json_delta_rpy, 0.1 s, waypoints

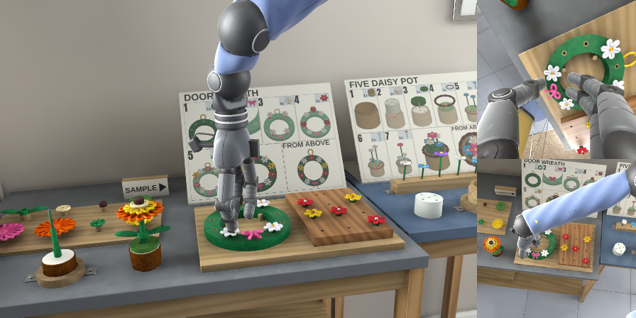R 610 269 82, 1 -1 -100, 73 -68 1, 37, tips 0 -30 177, 15 29 178, -15 29 179. Camera -99 582 442, 87 -39 -30, -43 -90 -5

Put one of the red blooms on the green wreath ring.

{"arm": {"position": {"x": -11.1, "y": -92.1, "z": 5.9}, "rotation": {"roll": 0.0, "pitch": 0.1, "yaw": -1.1}, "thumb": {"thumb_x": 0.0, "thumb_y": -0.1, "thumb_z": 0.0}, "index": {"index_x": 0.0, "index_y": -1.0, "index_z": 0.1}, "middle": {"middle_x": 0.0, "middle_y": 0.2, "middle_z": 0.0}}}
